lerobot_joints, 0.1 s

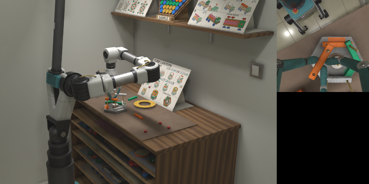R joints 107 26 -84 112 -79 96 -118, 402 11 105, 1 0 -100, 90 44 1, 13, tips 0 -18 199, 9 7 198, -7 6 198. Torso joints 246. Base. Camera -832 -1754 863, 60 73 -32, 77 -64 0
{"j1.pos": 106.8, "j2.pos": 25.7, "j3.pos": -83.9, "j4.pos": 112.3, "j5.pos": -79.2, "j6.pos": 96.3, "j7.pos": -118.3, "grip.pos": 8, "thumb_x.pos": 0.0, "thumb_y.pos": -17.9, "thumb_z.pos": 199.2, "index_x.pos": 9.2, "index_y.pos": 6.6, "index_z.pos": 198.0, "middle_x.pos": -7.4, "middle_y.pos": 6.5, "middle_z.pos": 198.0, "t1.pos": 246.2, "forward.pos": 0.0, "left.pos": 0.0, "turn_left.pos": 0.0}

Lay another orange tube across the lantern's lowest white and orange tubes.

{"j1.pos": 104.1, "j2.pos": 26.0, "j3.pos": -85.7, "j4.pos": 113.5, "j5.pos": -82.5, "j6.pos": 94.3, "j7.pos": -118.0, "grip.pos": 0, "thumb_x.pos": 0.0, "thumb_y.pos": -13.7, "thumb_z.pos": 197.9, "index_x.pos": 7.9, "index_y.pos": 4.4, "index_z.pos": 197.4, "middle_x.pos": -5.4, "middle_y.pos": 3.2, "middle_z.pos": 196.9, "t1.pos": 246.2, "forward.pos": 0.0, "left.pos": 0.0, "turn_left.pos": 0.0}
